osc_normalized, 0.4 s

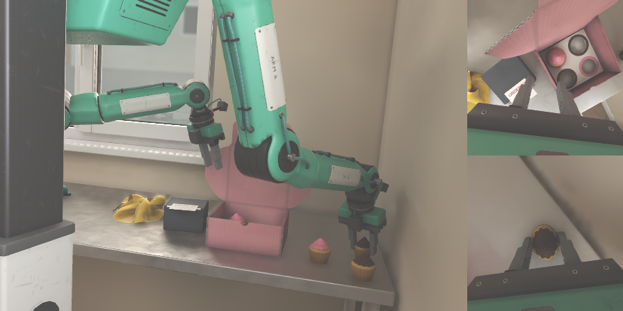R 605 -445 814, 32 -10 -94, -30 -95 0, 44. L 539 -16 992, 31 -16 -94, -45 -89 1, 40. Base. Camera -540 -558 1187, 91 40 -14, 41 -91 7

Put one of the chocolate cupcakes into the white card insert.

[0.004, 0.041, 0.088, 0.003, 0.003, 0.028, 0.11, 0.002, 0.030, 0.038, 0.002, 0.002, -0.084, 0.27, 0.000, 0.000, 0.000]
